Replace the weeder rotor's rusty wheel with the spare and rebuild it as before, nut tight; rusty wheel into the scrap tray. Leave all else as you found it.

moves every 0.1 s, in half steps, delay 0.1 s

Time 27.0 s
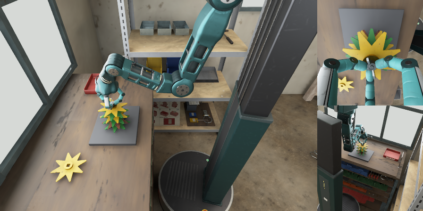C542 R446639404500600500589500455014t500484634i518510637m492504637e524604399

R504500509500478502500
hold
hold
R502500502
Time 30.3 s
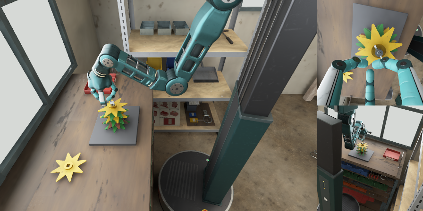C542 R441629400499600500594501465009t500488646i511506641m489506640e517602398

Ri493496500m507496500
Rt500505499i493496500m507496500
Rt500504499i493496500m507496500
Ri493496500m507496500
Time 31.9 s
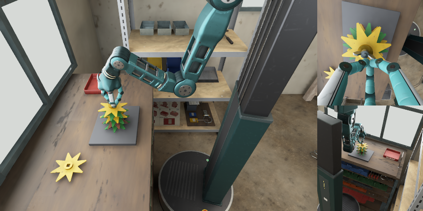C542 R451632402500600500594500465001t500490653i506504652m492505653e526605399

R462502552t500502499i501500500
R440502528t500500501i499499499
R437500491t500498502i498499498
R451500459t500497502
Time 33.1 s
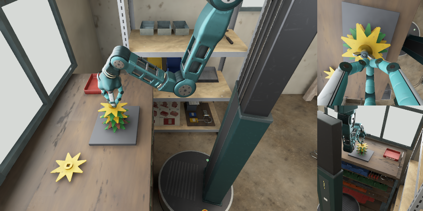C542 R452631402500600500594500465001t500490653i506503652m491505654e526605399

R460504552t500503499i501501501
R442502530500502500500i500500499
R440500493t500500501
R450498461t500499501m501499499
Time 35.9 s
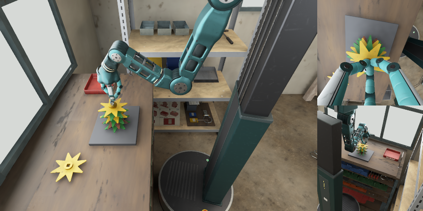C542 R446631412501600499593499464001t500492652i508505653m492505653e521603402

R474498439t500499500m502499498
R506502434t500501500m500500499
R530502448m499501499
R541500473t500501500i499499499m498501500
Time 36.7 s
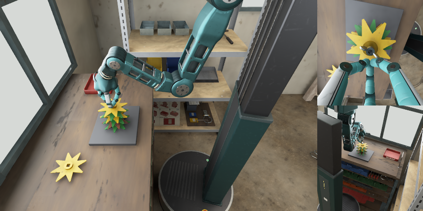C542 R447631398500600500593500464002t500491653i508504653m492505653e522604398

hold
hold
Ri499500499
R500496500t500497497i506503493m495503494
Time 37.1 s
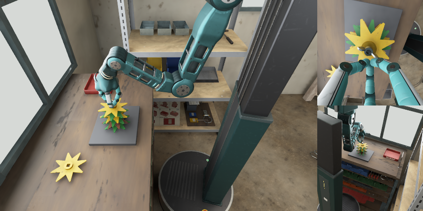C542 R448631399500600499593499464002t500491653i508504653m492505653e523604398

R500488500t500486489i518510486m483510487
R500482500500502500500t500481486i517510488
R497484506500512500500t500487488i516509493m484509493
R496492509500524500500t500490495i506504495m493504495
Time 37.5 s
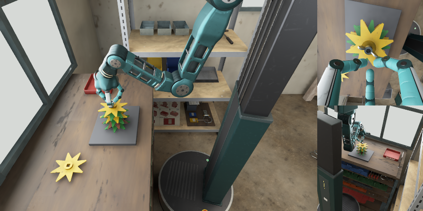C542 R448629399500600499593500464025t500480644i519511641m482511642e522604398

R496500513500532500500t500496498
R495502515500534500500t500497499m500500497
R495502517502536498500t500499500
R495502515502536498500t500500499
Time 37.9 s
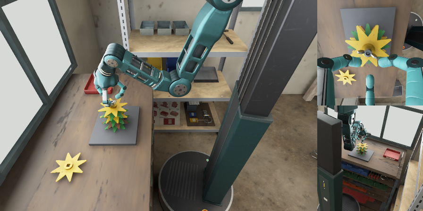C542 R447628401500600499584500446041t500471638i525514637m475514637e520603398

R496502513500532500500
R496502511500528500500
R496502509500520500500
R497500506500512500500
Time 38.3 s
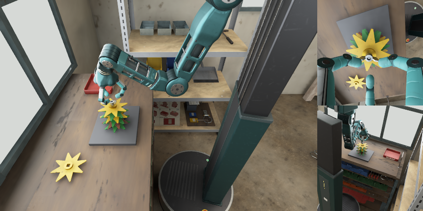C542 R447628404500600499569499427041t500471637i525514637m475514636e517602397

R499500504500506500500
hold
hold
hold
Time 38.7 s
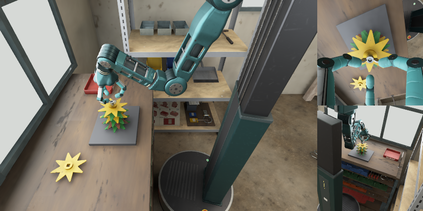C542 R446628405500600499564500423041t500471637i525514637m475514636e516601397

R502520498t500505500i496497500m504498500
R502540498502498500500
R502544500t500505500i496497500m504498500
R500534500t500503500i496497500m504497500
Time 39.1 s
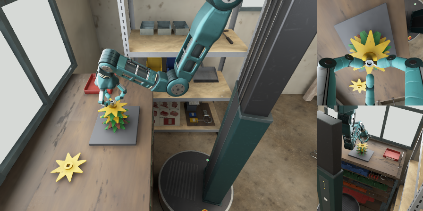C542 R446632405500600500565500424035t500475637i522513637m477513636e518602397

R500522500t500503500i496497500m504498500
R500512500t500503500i496497500m504498500
Rt500504500i495497500m504497500
Rt500504500i500500499m504497500
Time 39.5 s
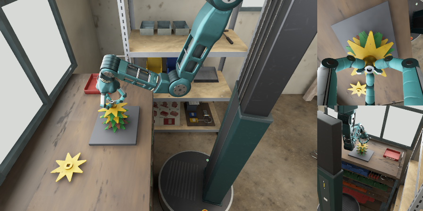C542 R446638405500600500565500424025t500479637i517510637m482510636e520603397

Rt500504500i501500500m504497500
Rt500505499m504497500
Rt500500499i499499500m501500500
Rt500505495i491495494m507496494
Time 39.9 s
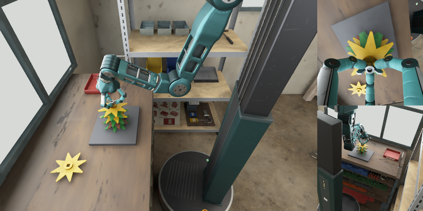C542 R446638405500600500565500424020t500482637i517510637m486508637e520603397

R500500498t500510492i484491488m514492488
Ri486492489
Rt500511494i488493492m515492489
Rt500508495i491495494m513493491
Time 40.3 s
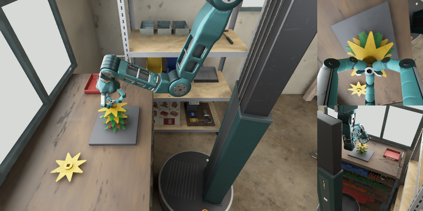C542 R447638405500600500565500424014t500484635i513507634m487508635e520603397

R498498498t500510494i489494493m514492490
R498494498t500511492i488493491m516491487
R498482498t500513491i486492489m518489485
R498472498
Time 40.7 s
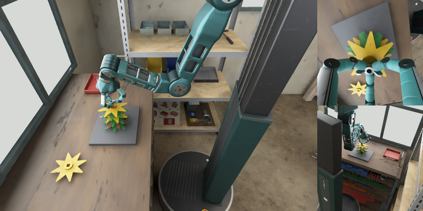C542 R447637405500600500565500424014t500484635i512507634m487508635e520603397

R500484498i487492490
R502500500t500509495i491495494m514491490
R502498502t500508495i492496495m512492491
R500488502m512492491
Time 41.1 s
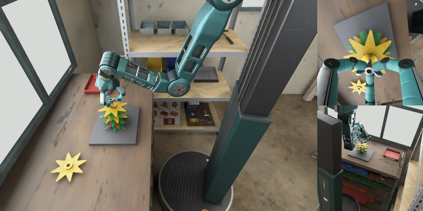C542 R447635405500600500565500424013t500484635i512507634m487508635e519602397

R498486500m513492490
hold
hold
Rm513491490
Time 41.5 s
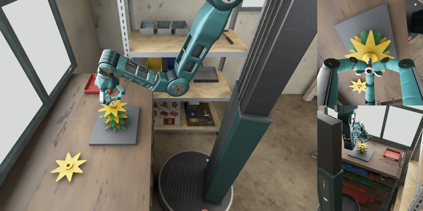C542 R446633405500600500565500424014t500484635i512507634m487508635e518602397

R502500502t500507495i494496496m511492491
R504500513t500506496i496498497m509493493
R507500530t500505497i497498498m507494494
R514500555t500504498i498499499m507494495
R522500579t500503498m506494495
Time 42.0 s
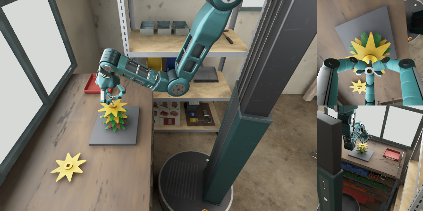C542 R447633408500600500565500424014t500484635i512507634m487508635e519602398

R527500598i499500499m506494495
R527500609i499500500m505495496
R529506611t500503498m506494495
R530516607i499500500m506494495
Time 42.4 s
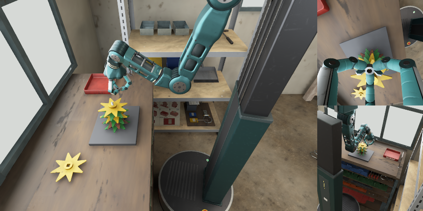C542 R452633427500600500565500424016t500483635i513508635m486508635e523604404

R526538596m506494495
R522564583m505494496
R516588556m506494495
R511604530i498499499m507493494
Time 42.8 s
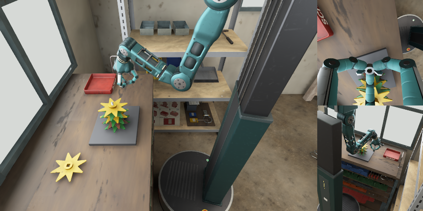C542 R458640447500600500565500424016t500483635i513508635m486508635e526604409

R504612511t500504498i497499498m507493494
R500612500m507493494
R499598496m507493495
R499580496m507493495
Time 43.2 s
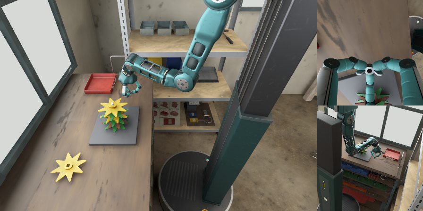C542 R459662451500600500565500424015t500483636i513508635m486508635e530605408

R500554498i498499499m507493494
R500532498m507493494
R500512500t500503498i499500500m506494495
Rt500502499i500501501m504495496
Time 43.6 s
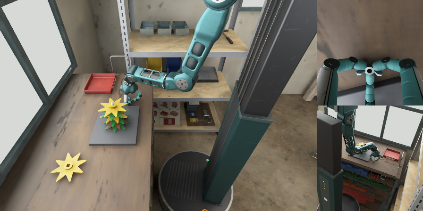C542 R459675451500600500565500424015t500483636i513508635m486508635e529605409

R500500500m505495496
Rm505494496
Rm504496497
Rt500501500m502498499
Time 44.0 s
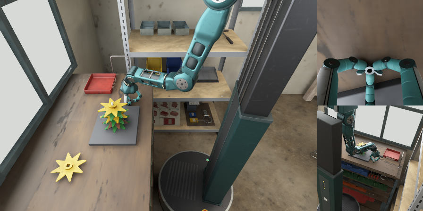C542 R459675451500600500565500424016t500483636i514508636m486508635e529605409

R500500500500502500500t500499500m499500500
R500498500t500498500i501501500
R500494500t500498500i502501500m498501500
R500478500500498500500t500497500i503502500
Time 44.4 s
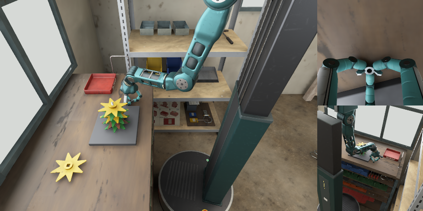C542 R459675451500600500564500423019t500482636i514508636m485509636e529605409

R500458500t500494500i506504500m495503499
R500432500t500489500i510506500m490506500
R500410500t500486504i514508505m486508505
R498394500t500489505i512507507m488507507
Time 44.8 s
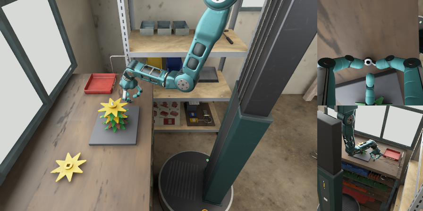C542 R459665451500600501565501424035t500473636i521512636m478513636e530605408

R498392498
R493394484498496498500
R490400466498492498500
R482420440500488498500
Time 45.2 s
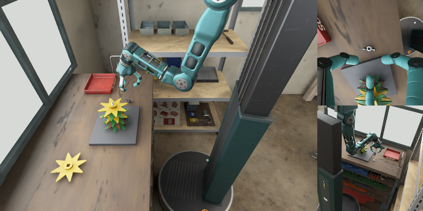C542 R458642449500600500566500425055t500465641i531518642m469518642e528605409

R478444417500482498500
R473472400498478500500
R472490393498478500500t500499501
R472500393498478500500
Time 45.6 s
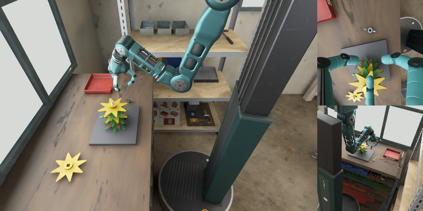C542 R453632431500600500576500435055t500465641i531518643m469518642e524604406

R472502395498478500500t500499501
R474504404498478500500
R478508417498482500500
R485518447498488500500
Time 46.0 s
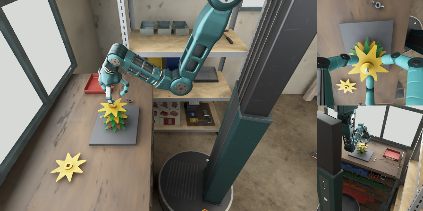C542 R448633410501600500585500447056t500464642i531518643m469518642e522604401

R494524477
R499518496
R500506500
hold
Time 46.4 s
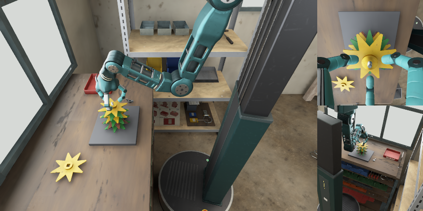C542 R446636405501600500587499450056t500464642i531518643m469518642e522604399

hold
R500514500502498502500t500504495i496498494m504498494
R502526500t500505494
R502528500m504498495
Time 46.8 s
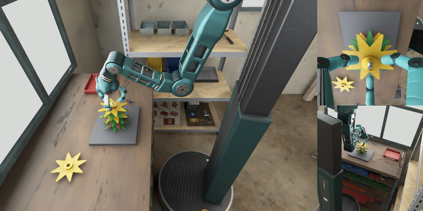C542 R446638405500600500587500451051t500466640i529517640m471517640e523604399

R500520500i497498498m504498498
Ri497498500m504498500
R500504500t500501500i495497500m504497500
Rt500502500m504498500
